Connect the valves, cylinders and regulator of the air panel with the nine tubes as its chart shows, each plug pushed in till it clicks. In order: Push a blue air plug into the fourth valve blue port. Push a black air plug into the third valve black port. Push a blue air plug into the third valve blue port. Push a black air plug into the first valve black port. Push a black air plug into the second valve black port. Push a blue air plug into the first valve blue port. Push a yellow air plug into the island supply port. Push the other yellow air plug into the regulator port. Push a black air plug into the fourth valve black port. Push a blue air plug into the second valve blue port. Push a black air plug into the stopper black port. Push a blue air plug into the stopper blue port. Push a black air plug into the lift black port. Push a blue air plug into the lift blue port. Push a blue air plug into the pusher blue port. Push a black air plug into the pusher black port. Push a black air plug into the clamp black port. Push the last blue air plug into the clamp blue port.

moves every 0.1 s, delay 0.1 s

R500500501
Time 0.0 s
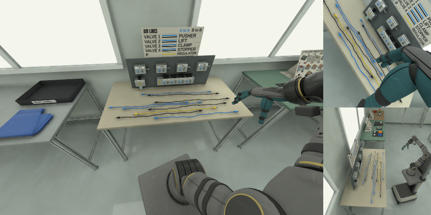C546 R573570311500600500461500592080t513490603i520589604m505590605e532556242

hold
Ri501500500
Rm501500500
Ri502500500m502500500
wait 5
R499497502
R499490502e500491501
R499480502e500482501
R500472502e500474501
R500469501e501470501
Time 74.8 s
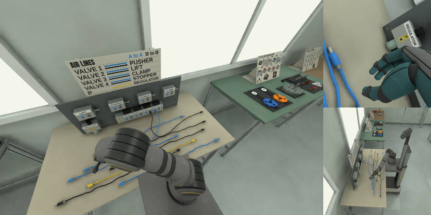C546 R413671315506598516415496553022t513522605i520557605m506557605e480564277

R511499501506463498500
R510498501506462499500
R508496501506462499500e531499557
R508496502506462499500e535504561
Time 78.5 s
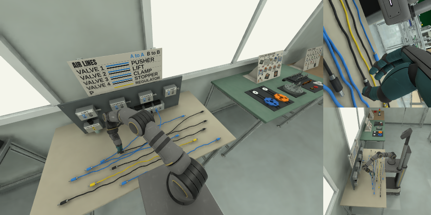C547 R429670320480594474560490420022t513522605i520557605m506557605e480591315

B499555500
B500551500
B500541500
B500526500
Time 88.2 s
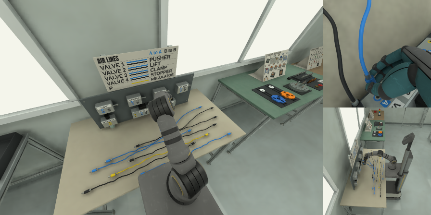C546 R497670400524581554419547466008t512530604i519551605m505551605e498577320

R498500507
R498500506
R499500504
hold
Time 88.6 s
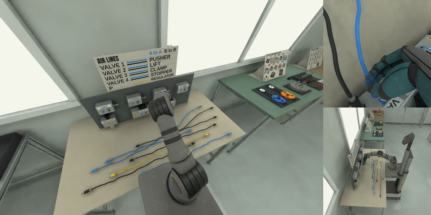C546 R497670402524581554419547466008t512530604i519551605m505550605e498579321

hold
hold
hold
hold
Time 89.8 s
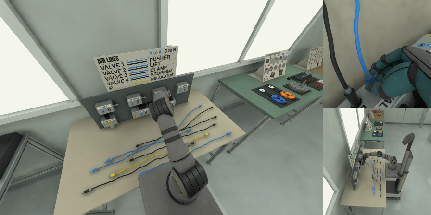C546 R496670406522581555421547462007t514531604i522552605m505550605e498582324

R499500504501501501500t502528486i496484494
R499500500501504500500
R499500499
hold
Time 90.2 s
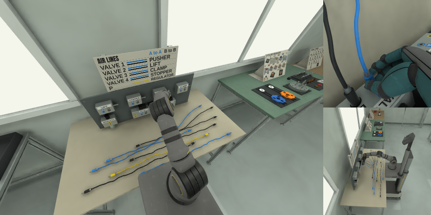C546 R496670405523580555420547464007t515531604i522552606m504551605e498582323

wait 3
Rt502521491i497487496m500489495
Rt500507498i499496499m500496499
Rt500499500i500501500m500501500
R500500501t500499500m500502500
Rt500499500i500502500m500503500
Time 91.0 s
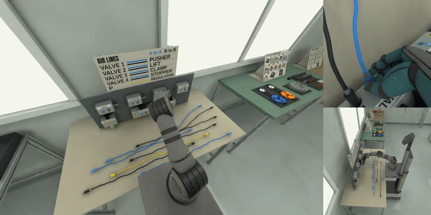C546 R496670405523580555420547464012t514529604i522554606m504552605e498581323

Rt500499500i500502500m500503500
Rt499494500i500505500m500505500
Rt499492500i499504500
Rt499494500i499502500m501502500
hold
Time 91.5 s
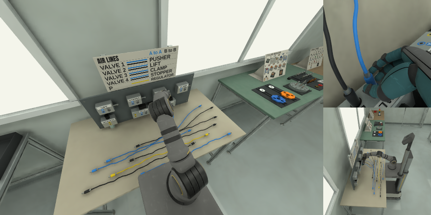C546 R496670405523580555420547464022t514523604i521558606m505557605e498581323

Ri499499499
R500497498
R499494495
R499488487t499500500
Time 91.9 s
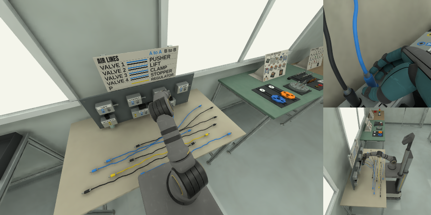C546 R495669404523580555420547464023t513521604i520557605m505557605e498581322

R500482479
R503476470500502501500
R506471466500505502500
R509466470500511504500
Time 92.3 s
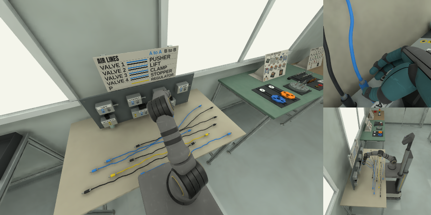C546 R496663397523580555419547466023t513521604i520557605m505557605e498572316

R512462477500517506500
R513458485500521508500
R514456489501524509500
R514455492501525510500
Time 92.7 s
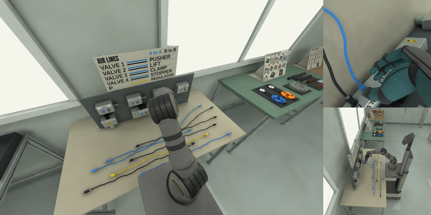C546 R499651391528582551411541482023t512521604i520557605m505557605e501563307

R514455492501525510500
R515455493501525510500
R515455493501525510500
R515454493501526510500
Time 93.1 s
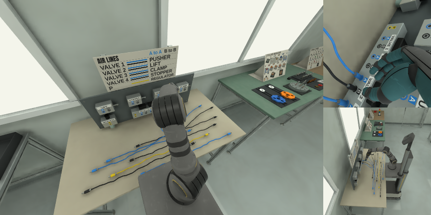C546 R504638389532584544405532508023t512521604i520557605m505557605e505556298

R514454493501526510500
R514454493501526510500
R515456493501525510500
R518462492501525510500
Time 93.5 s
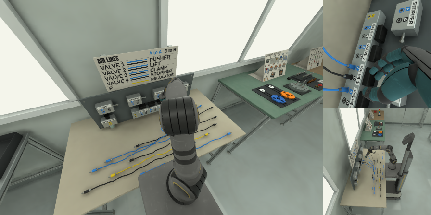C546 R508624386534587537408521533023t512521604i520557605m505557605e510551289

R522469490501525510500
R529481486501526509500
R534493483501526509500
R538502480501526510500
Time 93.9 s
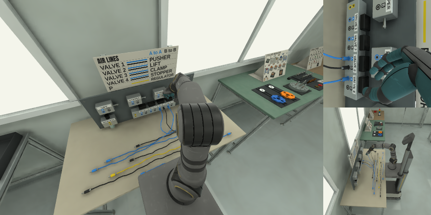C546 R516616382534590529419512557023t512521604i520557605m505557605e521549281

R540507479502525510500
R540507479502525510500
R538507480502524508500
R531505484501520507500
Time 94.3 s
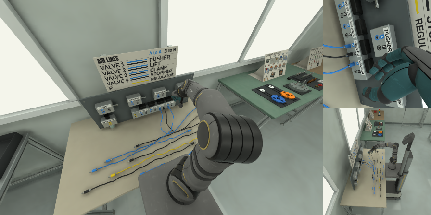C546 R529619374530593521438502578023t512521604i520557605m505557605e529548273

R523505488500514505500
R514503493500509503500
hold
hold
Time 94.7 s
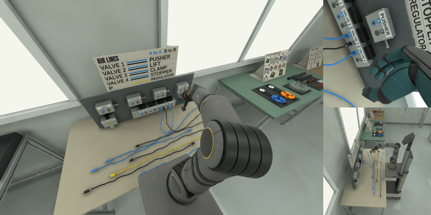C546 R533620372529594519446500584023t512521604i520557605m505557605e529548269

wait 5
R500500501
hold
hold
hold
R499499502501499501500
R497498504502499502500
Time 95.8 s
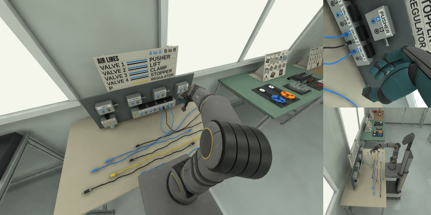C546 R534620372529594519446500584023t512521604i520557605m505557605e529548269

R495495506504499503500
R493493508506500504500e497500499
R491489510508500506500e497500498
R491486512510500507500e496500497
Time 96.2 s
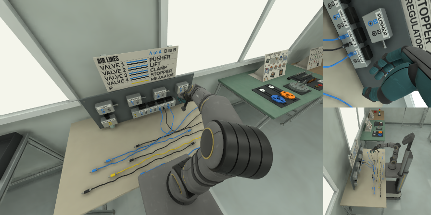C546 R532618374525594524446493584023t512521604i520557605m505557605e528548269

R491483514512501507500e498500497
R492480515513502507500e499500496
R494477516515504507500e499500495
R498475516516506507500e499500494
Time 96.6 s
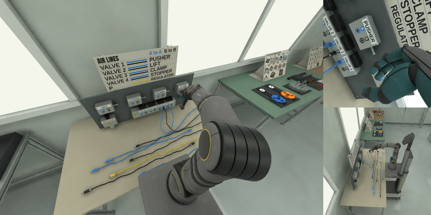C546 R529613378519592534448481583023t512521604i520557605m505557605e528548268

R502474516516508507500e498500494
R507475515515510506500e497500494
R512476513514513505500e497500494
R517480511512514502500e497500495
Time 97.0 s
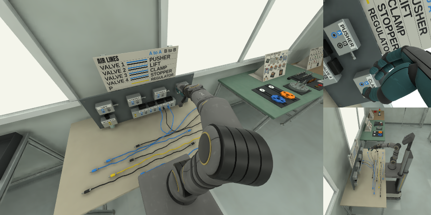C546 R530604383517586548458462582023t512521604i520557605m505557605e527548267

R524486508509515497500
R531495504504516492500
R534503500498515488500
R532511495492513487500
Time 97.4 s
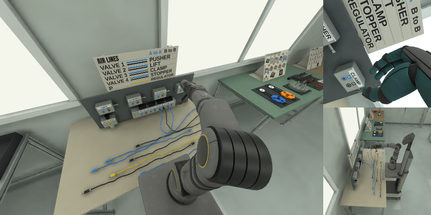C546 R539602385529581550469458586023t512521604i520557605m505557605e526548266

R527517490488510488500e499500504
R521523486484507490500e498500504
R513526483481503492500e496500505
R504529481478499495500e496500505
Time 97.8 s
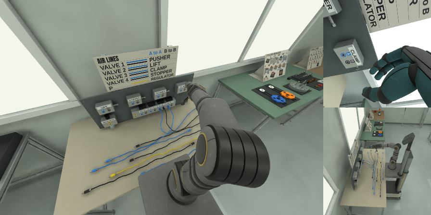C546 R547607381543583536474473593023t512521604i520557605m505557605e525548267

R495527482479494498500e497500505
R489524483481491501500e498500504
R484521486484488503500e499500504
R480517488487487504500e499500504
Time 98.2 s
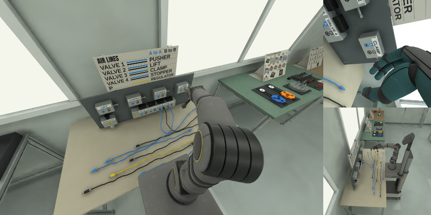C546 R545615375542588521467493594023t512521604i520557605m505557605e525548268

R479513491489486505500e499499504
R478510493492486505500e499499503
R480507495494487506500e499500503
R482504497496489505500
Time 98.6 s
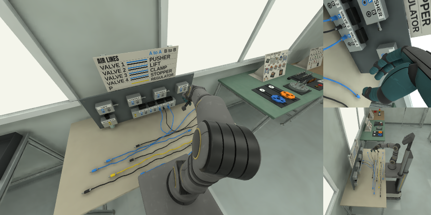C546 R539619372536592518456500590023t512521604i520557605m505557605e524548269

R486502499498491504500
R489501500499493503500
hold
hold
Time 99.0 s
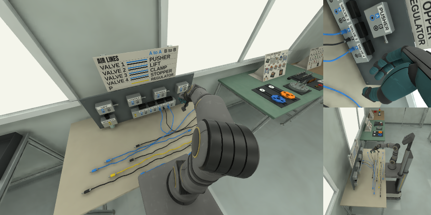C546 R534620372530594519447500585023t512521604i520557605m505557605e524548270

hold
hold
hold
R497500501500497500500
R492500501500492500500
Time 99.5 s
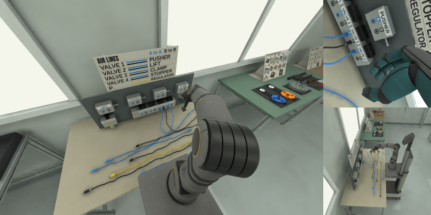C546 R534620372529594519446500584023t512521604i520557605m505557605e525548270

R484500501500484500500
R476500501500476500500
R469500502500469500500
R464500503500466501500
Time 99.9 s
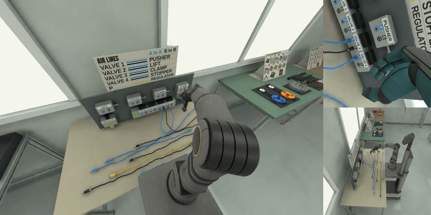C546 R529620372526594523433500574023t512521604i520557605m505557605e525548271

R462499503500464501500
R460499503500463501500
R459499503500463500500
R458500503500463500500
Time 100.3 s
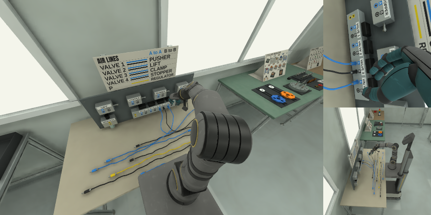C546 R517620373516594531411500545023t512521604i520557605m505557605e524548277

R457500499500463500500
R455500493499463500500
R454500484499463501500
R452500475499463501500
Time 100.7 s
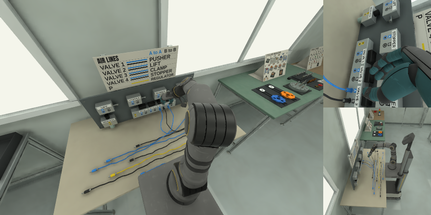C546 R503620372503594534400501507023t512521604i520557605m505557605e522549284

R452500468500463501500
R453501463500463500500
R454504458499463500500
R456509454498463500500
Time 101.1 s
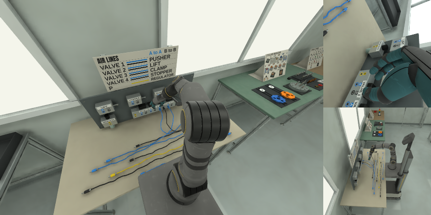C546 R488620363490594533405500469023t512521604i520557605m505557605e520549285

R458516450498463501500
R461522449497463501500
R462526454497463501500
R462528462497463500500
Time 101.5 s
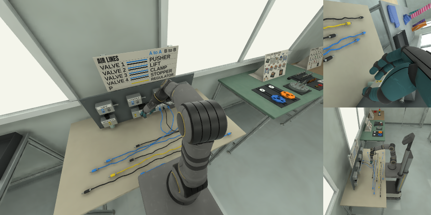C546 R475624348478594525424499435023t512521604i520557605m505557605e518550286

R460529470497463500500
R459530476497463500500
R458529479497463500500
R458530480497463500500
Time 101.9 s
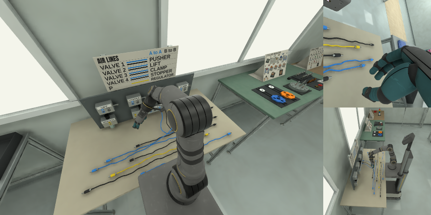C546 R461635337471595510459497409023t512521604i520557605m505557605e511553295

R457529481497463501500
R457530481497464501500
R457529481497464501500
R457529481497464500500
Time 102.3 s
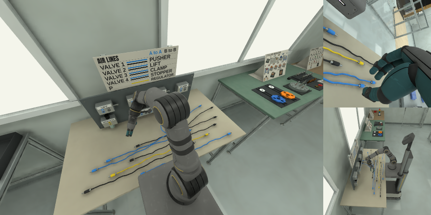C546 R448644331469595495496494400023t512521604i520557605m505557605e501561305

R458529481498464500500
R459528482498466501500
R466523485498472501500
R475517489498479501500
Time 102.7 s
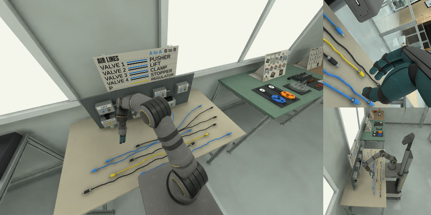C546 R437651325473595483529491405023t512521604i520557605m505557605e489574311

R485510493499487500500
hold
hold
hold
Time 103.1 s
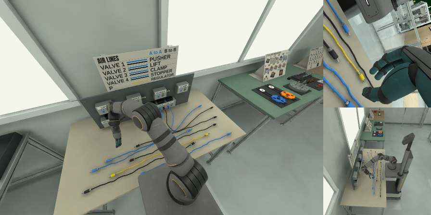C546 R432655323476595478542490410023t512521604i520557605m505557605e484579312

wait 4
R502499500
hold
hold
R501499501
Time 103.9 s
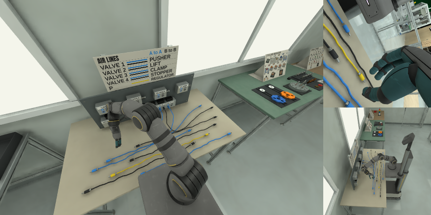C546 R432655323476595478543490410023t512521604i520557605m505557605e485579312

hold
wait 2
R501499500 B500499500
B500491500
B500476500
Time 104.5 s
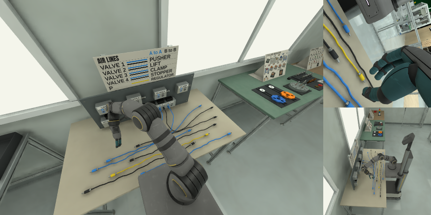C546 R432655323476595478543490410023t512521604i520557605m505557605e485578312

R503499501500500501500 B500460500
B500449499
B500446499
B500451499
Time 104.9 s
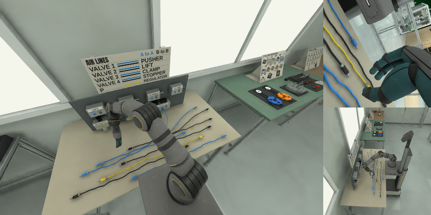C546 R432654323475594478543490410023t512521604i520557605m505557605e485578312

B500463500
B500479500
hold
hold
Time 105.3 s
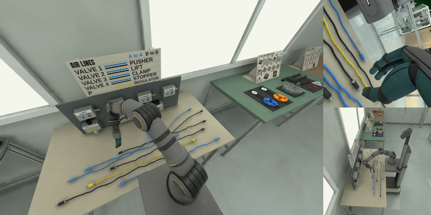C547 R431655323475594478543490410023t512521604i520557605m505557605e484578311

hold
hold
hold
hold
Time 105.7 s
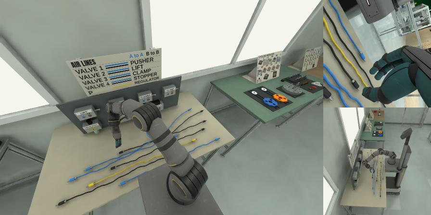C546 R432655323475594478543490410023t512521604i520557605m505557605e485578312

R500506500
R499515500
R497532499
R495547498
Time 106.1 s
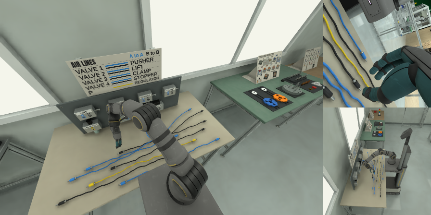C546 R431660323476594478543490410023t512521604i520557605m505557605e484580312

R495556498
R496557498
R498546499
R500533499
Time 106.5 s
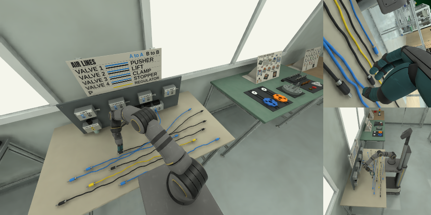C546 R430675322476594478543490410023t512521604i520557605m505557605e480590315

hold
R501508500
R501503500
hold
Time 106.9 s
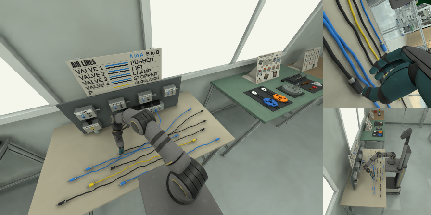C546 R430679322475594478543490410023t512521604i520557605m505557605e479593316

hold
hold
R500503502
R500507504
R499513506500501501500
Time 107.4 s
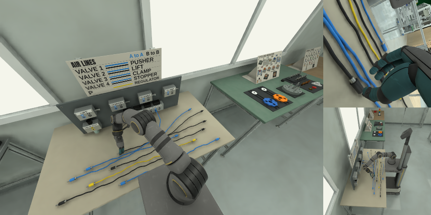C546 R430681322476594478543490410023t512521604i520557605m505557605e479594316

R499516506
R499515506500503501500
R499512506500505500500
R499509504
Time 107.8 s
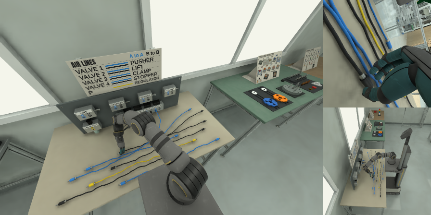C546 R429685324474594479541490409023t512521604i520557605m505557605e479598317

R500507503
R500505502
hold
hold
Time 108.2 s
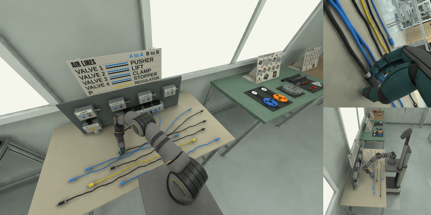C546 R429687325474594479538490408023t512522604i520557605m505557605e479600318

hold
hold
hold
Rt501502500i500498500m500497500
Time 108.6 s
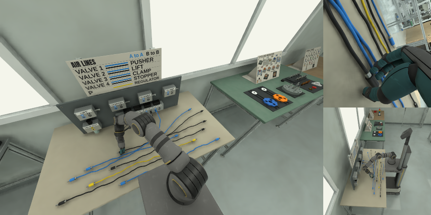C546 R429687325474594480538491408023t512522604i520557605m505557605e479600318

Rt501504500i500496500m500495500
Rm500495500
Rt500504500i500496500m500495500
Rt500504500i500496500m500495500
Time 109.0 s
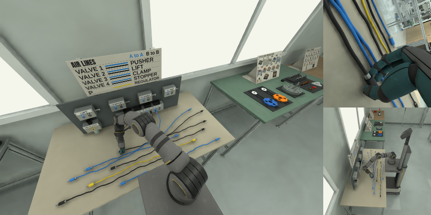C546 R429687325474594480538491408015t512525604i520553605m505552605e479600318

Rt500504500i500496500m500495500
Rt500499500i500496500m500499500
Rt501504499i500499500m500498499
Rt501512497i499496499m499494497
